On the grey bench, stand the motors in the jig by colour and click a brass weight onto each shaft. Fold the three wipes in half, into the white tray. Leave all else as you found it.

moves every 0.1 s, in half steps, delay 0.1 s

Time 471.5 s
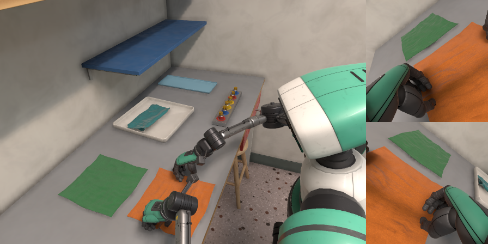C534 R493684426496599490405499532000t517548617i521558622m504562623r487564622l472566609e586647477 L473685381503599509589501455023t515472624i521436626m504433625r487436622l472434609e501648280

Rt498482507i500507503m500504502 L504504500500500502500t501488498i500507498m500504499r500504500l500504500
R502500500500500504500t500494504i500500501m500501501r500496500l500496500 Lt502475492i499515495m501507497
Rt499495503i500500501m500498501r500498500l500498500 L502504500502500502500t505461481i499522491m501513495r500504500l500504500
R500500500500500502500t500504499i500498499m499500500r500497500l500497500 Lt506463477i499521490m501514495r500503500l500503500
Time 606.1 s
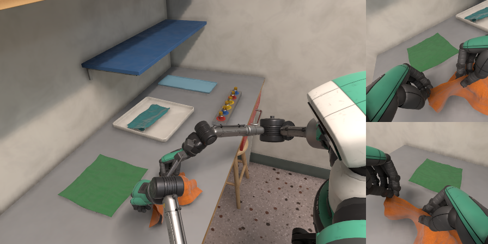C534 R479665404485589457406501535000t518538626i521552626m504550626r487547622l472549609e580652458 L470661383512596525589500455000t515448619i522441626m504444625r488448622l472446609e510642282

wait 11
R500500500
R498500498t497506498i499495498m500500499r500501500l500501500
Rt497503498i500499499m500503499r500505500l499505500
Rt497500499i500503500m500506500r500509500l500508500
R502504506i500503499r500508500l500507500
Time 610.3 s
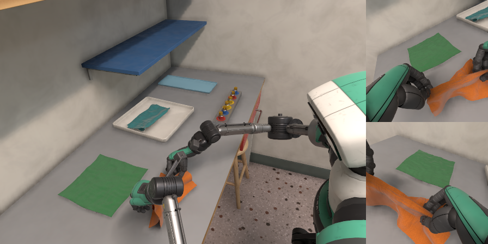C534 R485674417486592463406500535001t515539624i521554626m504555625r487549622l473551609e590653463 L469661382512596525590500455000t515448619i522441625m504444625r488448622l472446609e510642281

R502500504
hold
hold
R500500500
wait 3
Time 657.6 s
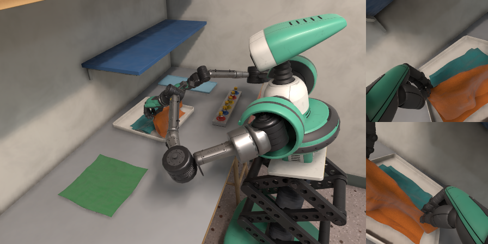C534 R481668548478597500410479539000t515539626i522554627m504553628r488547621l472549609e590647576 L458662507487597518583521449000t515447619i523441626m504443625r488449622l472446609e491642403

R487510509 L481516509
R487512509 L481516509
R487510509 L481518509
R487510509e494496498 L481518509
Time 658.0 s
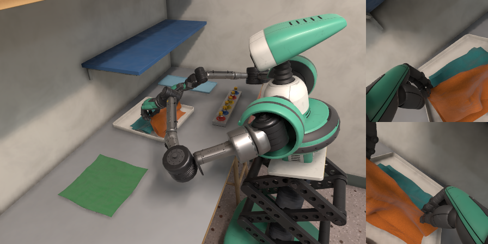C534 R478671549478598500410480539000t515539626i522554627m504553628r488547621l472549609e588647575 L454665509487597518583521449000t515447619i523441626m504443625r488449622l472446609e492643405

R487510509 L483518509
R487510509 L483516509
R487512509 L483518509
R487510509 L483518509
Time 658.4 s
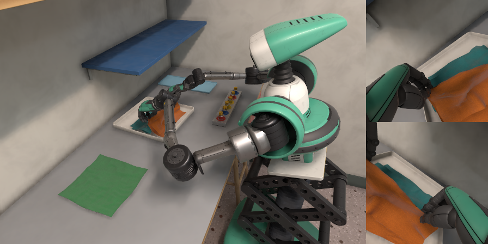C534 R475673551478598500410480539000t515539626i522554627m504553628r488547621l472549609e587647574 L450669511487597518583521449000t515447619i523441626m504443625r488449622l472446609e492644407

R488510507 L484518507
R490510507 L486518507
R490510507 L486518505
R490510507 L488516507
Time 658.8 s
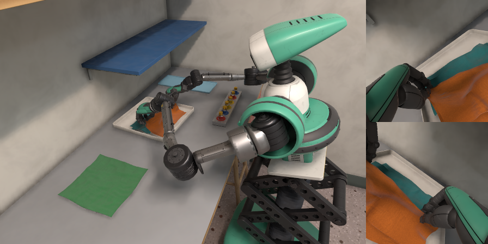C534 R472675552478598500410480539000t515539626i522554627m504553628r488547621l472549609e585648573 L447673513487597518583521449000t515447619i523441626m504443625r488449622l472446609e492645409

R492508505 L488516505
R494506504 L490514505e498498504
L494510502
R498502502 L496504500
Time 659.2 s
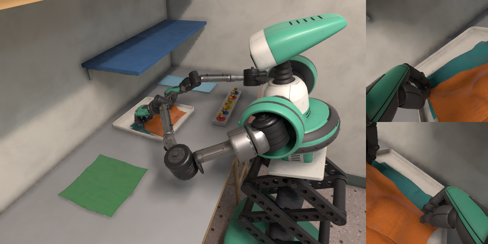C534 R471677553478598500410480539000t515539626i522554627m504553628r488547621l472549609e584649573 L444676514487597518583521449000t515447619i523441626m504443625r488449622l472446609e492646410

L498500500
hold
hold
R502502500 L502502498
R504504498 L502502498500500498500
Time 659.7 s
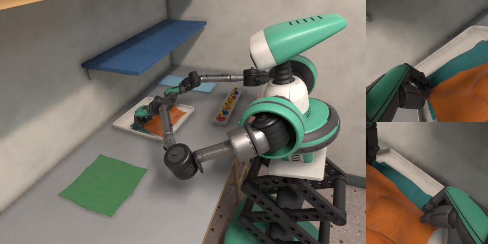C534 R470677553478598500410479539000t515539626i522554627m504553628r488547621l472549609e584649573 L444677514487597518583521449000t515447619i523441626m504443625r488449622l472446609e492646410

R506506498 L504504498
R508508497 L504506498
R506510498 L506508498
R506510496 L504506498
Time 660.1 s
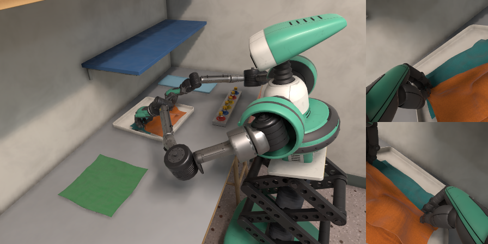C534 R472679553478598500410479539000t515539626i522554627m504553628r488547621l472549609e585649573 L445678513488597518584520449000t515447619i523441626m504443625r488449622l472446609e492646409

R504508498 L504504498
R504506498 L502504498
L502502498
hold
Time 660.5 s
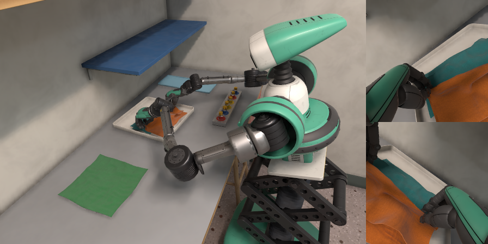C534 R472680552478597500410479539000t515539626i522554627m504552628r488547621l472549609e586650573 L446679513488597518584520449000t515447619i523441626m504443625r488449622l472446609e493647409

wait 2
Rt502523492i498486495m501490495r499501501l500501500 Lt506470478i496528486m501514493r500499500
R500498500498500498500t501516495i499490497m500493496 L500498500500500498500t503486492i497517493m500508496r500496500l500497500
R500498500498500496500t500502497i499499498m500501497r500508500l500507500 L500496500498500496500t500510503i498503498m500499499r500492500l500493500
R500496502498500494500t500504498i500496499m500498498r500503500l500503500 L498496500498500496500t499517506i498500500m499498500
R500498502498500494500t500499498i499501498m501503498r500507500l500507500 L498496500498500496500t500526506i498495500m500492500r500491500l500493500
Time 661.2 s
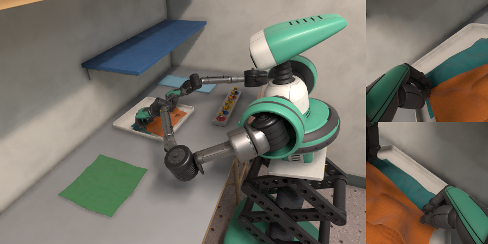C534 R472680552480598499410481539000t515539626i521555627m504553626r487551622l472553609e585649573 L446679513489598518584519449000t515449619i522440626m504443625r488444622l472442609e492646409

R500496500498500494500t500501498i500499498m501502499r500502500l500503500 L500498500498500494500t500522505i499499499m500496500r500497500l501497500
R500496498498500496500t500496497i500506497m500508498r500508500l500507500 L500496500498500494500t500513501i500494500m500493500r500493500l501493500
R500494500498500496500t500498498i500503498m500503499r500502500l500503500 L500496500498500494500t500501500i500499500m500499500r500498500l500497500
R500496502498500494500t500492500i500508500m500506501r500507500l500507500 L500496500498500494500t500502499i500494500m500494500r500493500l500492500
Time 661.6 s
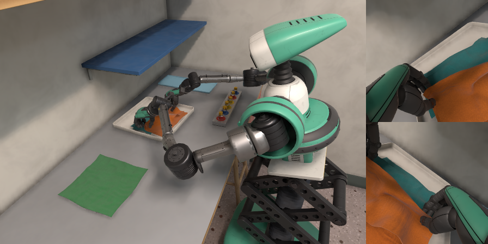C534 R472680552483599498409486539005t515537623i521557624m504558624r487557622l472559609e584649572 L445678513493598516585515449022t515474625i521437625m504436625r488436622l473435609e492646411

R498496500498500494500m500505501r500506500l500506500 L500498500498500494500t500500499i500497500m500498500r500497500l500497500
R498498498498500496500t500489502i500510502m500510501r500511500l500511500 L500498500498500496500t500505500i500493500m500494500r500493500l500493500
Rt500490501i500510501m500510500r500511500l500510500
R500498500500500498500l500508500
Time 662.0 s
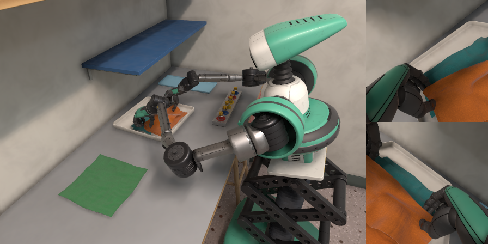C534 R472679552487599496409489539023t515528624i521566625m504566625r487566622l472568610e582648572 L445678513496599515585511448029t515475624i521431625m504431625r488430622l472428610e492645412

L500500500500500498500
Ri500501500r500501500
hold
hold
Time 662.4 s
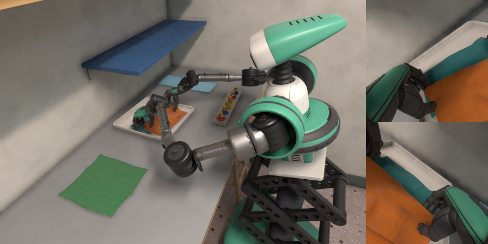C534 R472679552487599496409490539034t515523624i521572625m504571625r487572622l472574610e582648572 L445678513497599515585510448033t515477625i521429625m504429625r488428622l472426609e492645412

L502498500
hold
R502494500 L500496500
R502488500t500499500i500501500m500501500r500501500l500501500 L500490500
R500480498t500498500i500502500m500502500r500502500l500502500 L502482498500500502500t500502500i500499500m500498500r500499500l500499500
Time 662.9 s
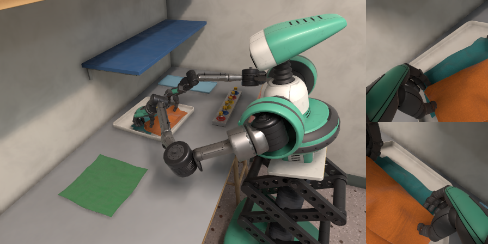C534 R472678552487599496409490539034t515522624i521572625m504571625r487572622l472574610e582648572 L445677513497599515585510448033t515477625i521429625m504429625r488428622l472426609e492645412

R500474496t500499500i500501500m500501500r500501500l500501500 L504474496t500501500i501500500m500499500r500500499l500500499
R499466490t500496500i500503500m500503500r500503500l500503500 L501468490t500504500i500496500m500496500r500497500l500496500
R501462486498500500500t500499500i500501500m500501500r500501500l500501500 L503466484498500500500t500501500i500499500m500499500r500499500l500499500
R501462478t500495500i500505500m500505500r500505500l500505500e488482501 L504466474t500505500i500495500m500495500r500495500l500495500
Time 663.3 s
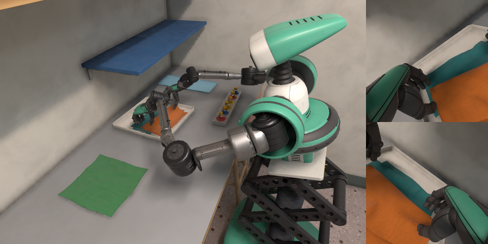C534 R472672551487599496409490539040t515520624i521574625m504574625r487575622l472576610e581646572 L446672511496599514585511448039t515480625i521426625m504426625r488426622l472423609e491643410

R500466472498500498500t500499500i500501500m500501500r500501500l500501500 L508470463498500498500t500501500i500499500m501500500r500499500l501500500
R500468468t500494500i500505500m500506500r500505500l500506500 L507472455t500506500i500494500m500495500r500494500l500494500
R500470464t500499500i500501500m500501500r500501500l500501500 L509476451498500498500t500501500i500499500m500499500r500499500l500499500
R500470464498500498500t500494500i500506500m500506500r500506500l500506500 L509478451498500498500t500506500i500495500m500494500r500494500l500494500
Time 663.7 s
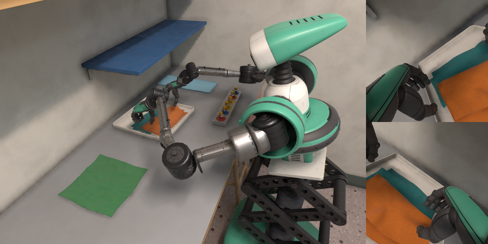C534 R472666545488599495409491540048t514516624i521578625m504579625r487579622l472581610e577643571 L448666503497599513585510448047t515484625i521422625m504422625r488422622l472420609e491641403

R500472466t501499500i500501500m500501500r500501500l500500499 L509480451t500501500i499500500m500499500r500499500l500500499
R500476472498500498500t501494500i500505500m500505500r500505500l500505499 L507480457498500498500t500506500i500495500m500495500r500495500l500495500e502484462
R500482476t500499500i500501500m500501500r501500500l501500500 L506484466t501500500i500499500m499500500r500500499l500499500
R501486482500500498500t500496500i500504500m500503500r500504500l501503500 L504488476498500498500t500504500i500495500m500496500r500496500l501497500
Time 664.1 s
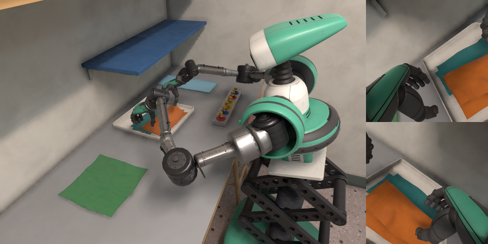C534 R473661539489599494409492540056t515512624i521582625m504582625r487583622l472585609e574642570 L449662495498599512585509448054t515488625i521419625m504419625r488418621l472416609e492638396

R499490488i500502500m500502500l500502500 L505494484i500497500m500497500l500497500
L501496492t500503500l500497500
hold
R502500500
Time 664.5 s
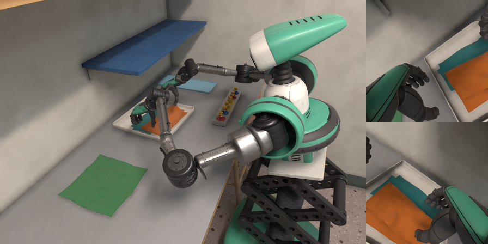C534 R473660537490599494408493540059t515510624i521584625m504584625r487585622l472587609e573642569 L450661492498599512585508448059t515490625i521416625m504416625r488416622l473413609e492638394

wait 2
B500501500
B500506501
B501516502
L500500496 B501527503
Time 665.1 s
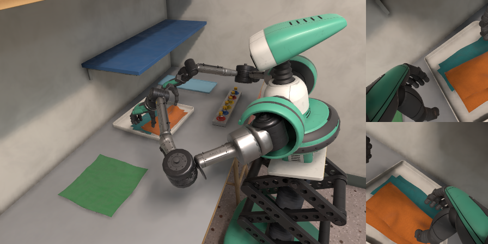C534 R472660536490599493408493540059t515510624i521584625m504584625r487585622l472587609e571642567 L449661492498599512585508448059t515490625i521416625m504416625r488416622l473413609e491638392

B501537504
B501546506
B502553507
B503560507
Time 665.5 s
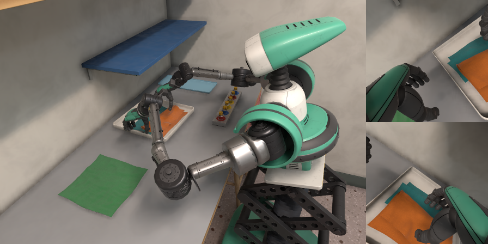C534 R463660520490599493408493538059t515510624i521584625m504584625r487585622l472587609e561642551 L441661475498599512586508450059t515490625i521416625m504416625r488416622l473413609e484638374

B503565508
B502569508
B502571509
B502572509
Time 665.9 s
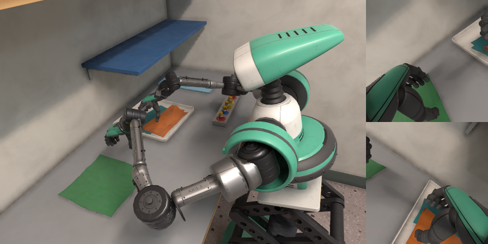C534 R449660494490599493407493536059t515510624i521584625m504584625r487585622l472587609e546642526 L427662448498599512587507451059t515490625i521416625m504416625r488416622l473413609e472638348

B502570509
B502567508
B502563508
B502558507
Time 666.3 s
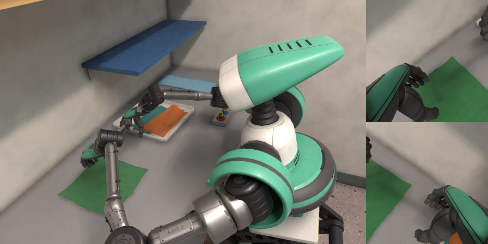C534 R434660465490599493406493534059t515510624i521584625m504584625r487585622l472587609e531642501 L414661419498599512588508454059t515490625i521416625m504416625r488416622l473413609e461638320

B502551506
B502543505
B501534504
L502498504 B501523503
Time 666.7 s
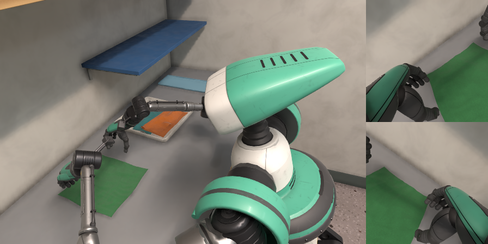C534 R424660445490599493406493532059t515510624i521584625m504584625r487585622l472587609e521642484 L405662398498599512589508455059t515490625i521416625m504416625r488416622l473413609e455638302

B501513502
hold
hold
hold
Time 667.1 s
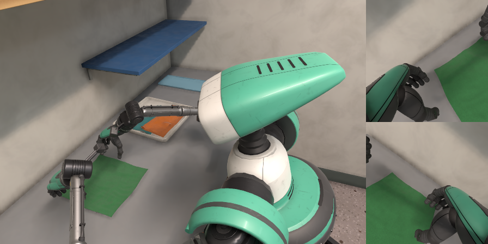C534 R422660440490599493406493532059t515510624i521584625m504584625r487585622l472587609e519642481 L403661394497599512589508455059t515490625i521416625m504416625r488416622l473413609e453638299

hold
hold
R500506502 L500506502
R503512508502500498500t500499500i500501500m500501500r500501500l500501500 L503512508498500500500t500502500i500498500m500498500r500498500l500499500
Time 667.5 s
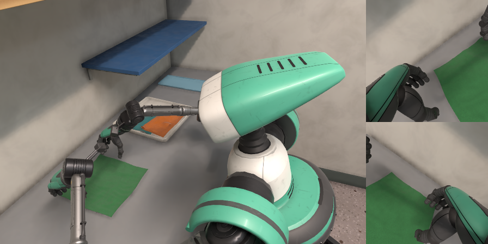C534 R422660440490599493406493532059t515510624i521584625m504584625r487585622l472587609e519642481 L403661394497599512589508455059t515490625i521416625m504416625r488416622l473413609e453638299

R505522514504500496500 L505522512496500498500
R507528516504500496500t500498500i500502500m500502500r500502500l500502500 L503530516494500498500t500503500i500498500m500498500r500497500l500498500
R507540520504500494500t500497500i500503500m500503500r500502500l501500501 L503540518492500499500i500498500m500498500
R507544522504500494500l500502500 L505544522492500501500t500503500i500497500m500497500r500497500l500498500
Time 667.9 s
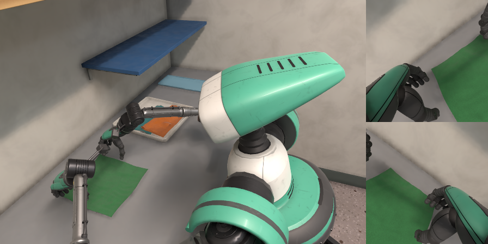C534 R423665443493600495405495532062t515508624i521585625m504585625r487586622l472589609e521643481 L403667396498600509589505455063t515493625i521414625m504414625r487413622l472411609e453640303

R508548524506500494500t500497500i500503500m500503500r500503500 L506546524492500501500l500498499
R510544523506500494500l500503499 L506544524492500499500t500503500i500497500m500497500r500497500l500498499
R507538520506502494500t500497500i500502500m500502500r500503500 L505538520494500498500l500497499
R507530516504502496500i500502500m500502500l500502499 L505530516494500500500
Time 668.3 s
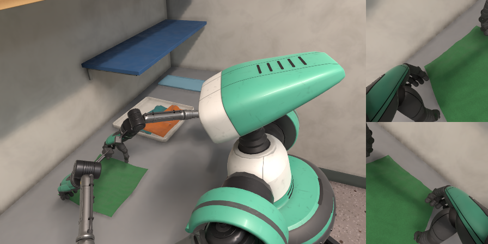C534 R425674448498600499405498532068t515505624i521589625m504589625r487589622l472591609e523646482 L404676401499600503589502455070t515495625i521411626m504411625r487410622l473412609e452643308

R505520510502500498500 L503520510496500500500
R503512508502500498500 L502512506
L500506502
hold
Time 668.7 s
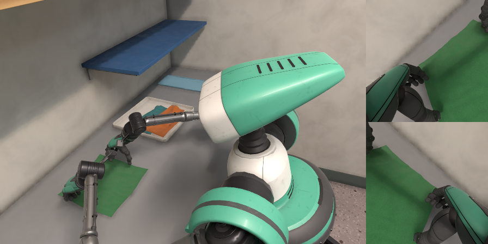C534 R425678450500600500405500532072t515504624i521590625m504590625r487591622l473589609e524647482 L405680403499600500589501455071t515496625i521410626m504410625r487409622l472408608e452644310

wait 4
L502498500
L502498502
hold
hold
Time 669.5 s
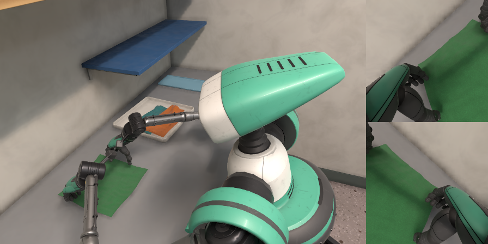C534 R425678450500600501405500532072t515504624i521590625m504590625r487591622l473589609e524646482 L405680403499600500589501455071t515496625i521410626m504410625r487409622l472408608e452644310

hold
R502506498 L500504500
R502510498 L500510498
R502516498 L500516498
R502518500 L500518498
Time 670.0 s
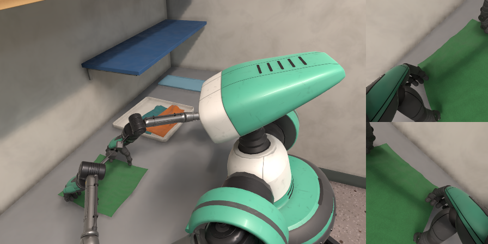C534 R425680450500600501405499532072t515504624i521590625m504590625r487591622l473589609e524647482 L405681403499600500589501455071t515496625i521410626m504410625r487409622l472408608e453645310

R502518500 L500516500
R502514500 L500514500
R502510500 L500510500
R502508498 L502508498
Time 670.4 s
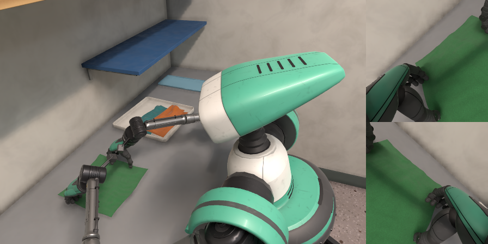C534 R426683450500600501405500532072t515504624i521590625m504590625r487591622l473589609e525649482 L405684403499600500589501455071t515496625i521410626m504410625r487409622l472408608e453646310

L502504500
R500502500 L500502500
R500502500
hold
hold
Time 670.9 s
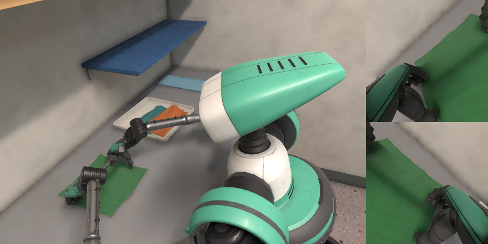C534 R426684449499600501405499533072t515504624i521590625m504590625r487591622l473589609e525649482 L405685403499600500589501455071t515496625i521410626m504410625r487409622l472408608e453646310

L500502500
R500504500 Lt501501499
R502504498 L502502498
R504504498 L504502498e498494494
R508504497e504494506 L506502498t501501500
R510504495 L510502495
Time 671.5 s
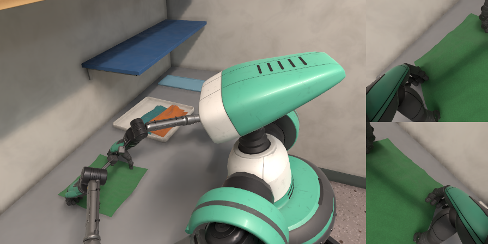C534 R426684449499600501405499533072t515504624i521590625m504592625r487591622l473589609e526649482 L405685402499600501589501455071t515496624i521410626m504409625r487409622l472408608e453645309

R512502495m501498501 L512502495
R514504493m501496501 L512502493t501503500
R514504493 L512502493
R514504493m501493500 L514502493t500505500m501501500
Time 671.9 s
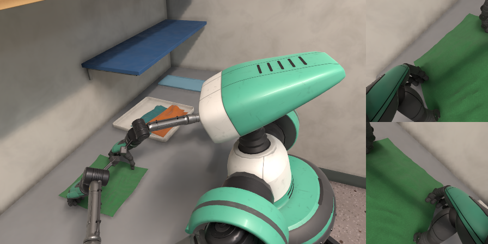C534 R428684448499600501405498533074t515503624i521590625m504595626r487591622l473589609e527648483 L407685401499600500589501455070t516494624i521410626m504409625r487409622l472408608e453645308

R514504493t500507500i500497500m500497500r500497500l499501500 L514502495
R516504493t501516500i499492500m500496500 L514502495t500505500
R514504495t501524499i499488500m500493500r500497500l499500500 L512502495t500506500
R512504495t501515499i500492500r500496500l500498500 L512502495
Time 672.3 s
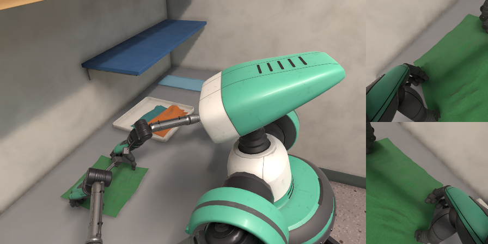C534 R431684447499600501405499532060t515514625i521583625m504594625r487588622l472589609e528649484 L410685401499600501589501455071t515496624i521410626m505410625r487409622l472408608e454646306

R508504497t501509499i500495500m500491500r500494500l500494500 L508502495m499500500
R506504498i500496500m500490500r500490500l500491500 L506502498
Rt500499500i500497500 L504502498t499504500
Rt499498500r500494500l500495500
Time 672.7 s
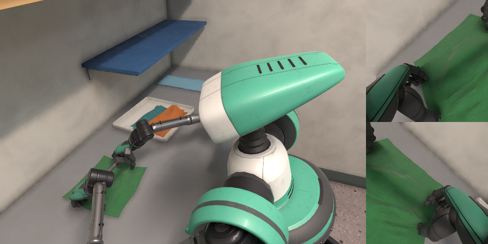C534 R431684447499600501405498532045t516523624i521577626m504589625r487579622l472580609e529649484 L411685400499600500589501455071t516497625i521410626m504410625r487409622l472408608e454646306

Rr500496500l500497500
Rt499498501
Rt500498501 Lt499502500i500501500m500501500r500501500l500501500
Rt500498500l500499500 Lt500492500i500505500m500503500r500506500l500505501
Rm500494500r500499500 Lt500483500i500509500m500505500
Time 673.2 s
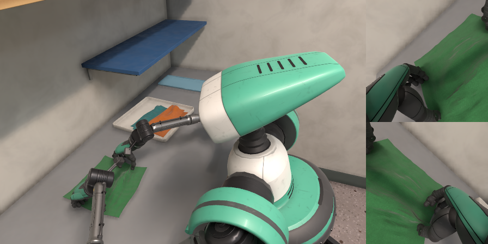C534 R432684447499600501405498532045t515521624i521576626m504587625r487575622l472577609e529649484 L411685400499600500589501455071t515496625i521411626m504410625r487410622l473409608e454646306

Rl500499500 Lt500479499i500510500m500506500l500504501
Lt500485499i500506500r500504500l500504500
Lt500491499i500504500m500505500r500506500l500506500
Lt500495499i500504500m500507500r500510500l500510500
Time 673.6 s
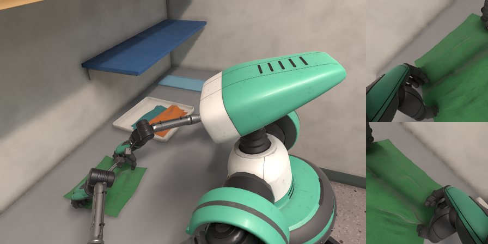C534 R432684447499600501405499532047t515519624i521576626m504585625r487574622l472576609e529649484 L411685400500600500589500455050t515484625i521421626m504416625r487417622l473415609e454646306

R502504500 Lr500509500
Lt500497500m500505500r500507500l500506500
Li500502500m500504500r500505500l500504500
Ll500503500
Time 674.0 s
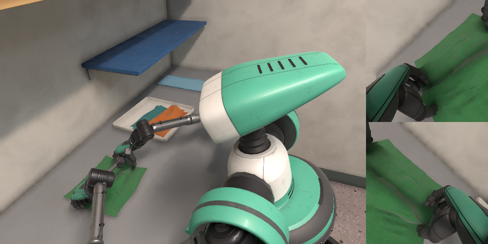C534 R432684447499600501405499532047t515519624i521576626m505585625r487574622l472576609e529649484 L411685400500600500589501455045t515483624i521424626m504423625r487427622l473425609e454646306

Lr500502500l500503500
Li500501500m500502500r500502500
Rt500499501i500501500m499497500r500501500l500501500 Lt500499500i500499500m500501500r500500501l500501500
Rt500490502i500509501m499503500r500510501l500509500 Lt500507501i500491501m500491501r500489502l500492500
Rt500479501i500519501m500512500r500520501l500520497 Lt500519501i500480501m500479501r500480502l500480499
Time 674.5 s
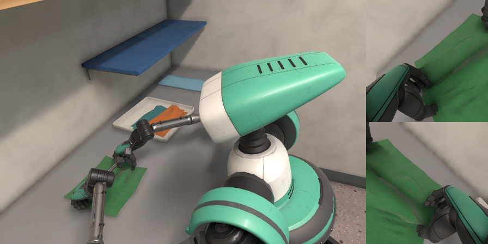C534 R432684447499600501405499532049t515518625i521578626m504585625r487576622l472579610e529649484 L411685400499600500589501455045t515483625i521423626m504424625r487427623l472426610e454646306

Rt500475500i500522500m500516500r500523499l500521495 Lt500524500i500477500m500475500r500474499l499473495
Rt500475498i500516499m500515500r500518499 Lt500525498i500483499m500479499r500479498l500480494
Rt500481496i500508498m500513499l500507497 Lt500520496m500490499r500487498
Rm500512499 Lt500515495m500498499
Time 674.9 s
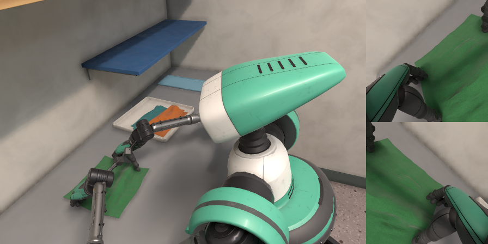C534 R432684447499600501405499533093t515491624i521601626m504597625r487601622l472600605e529649484 L411685400499600500589501455093t515506625i521399626m504398626r487400622l472400605e454646306

Rt500499500m500511499
Rt500504501i500502499 Lt500496501i500501500m500501500r500503500l500501501
Lt500494502i500500499r500500499l500499499
Ri501504498m500501500 Li500499500m500501501r500499500
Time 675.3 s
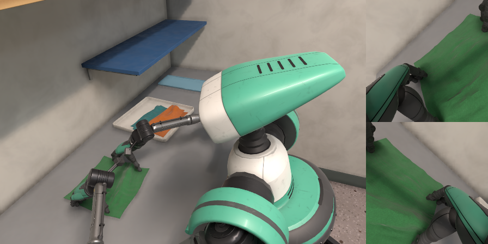C534 R432684447499600501405499532096t515490624i521598626m504608624r487602622l472601604e529649484 L411686400499600500589501455096t515511623i521400626m504398625r487400622l472401605e454646306

Rt500502501i501504498m500495501 Lt500497501r500498500l500498499
Ri501505498m500494501 Lt500497501m500502500l500501501
Rt500503501m500498501l500499501 Ll500501501
R500498500t500521503i500495501m500494501r500498499l500498501 L500496500t500497501m501502500l500501500
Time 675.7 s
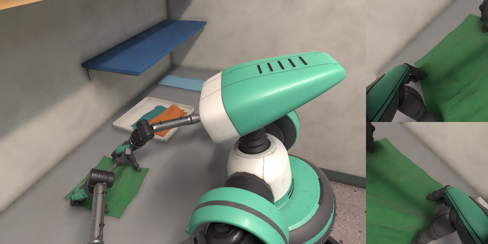C534 R432684447499600501405499533094t515493625i521599626m504605625r487602622l472601604e529649484 L411685400499600500589501455095t515509624i521399626m504398625r487398622l472400605e454646306

R500490500t501538501i499485502m500489501 L500490500t500496501i500499499m501503500r500501500
R498484500t503556494i499474502m500483501 L498482502i500502499m500503500r500503500l500501500
R496478500t504549488i499477500m500485500r500498500l500498501 L496478502t500497500m500503500r500504500l499500500
R490480505t499482499i501505497m500487499r500485501l501492503 L494480502t500497500i500499499m500503500r500505500l499500500
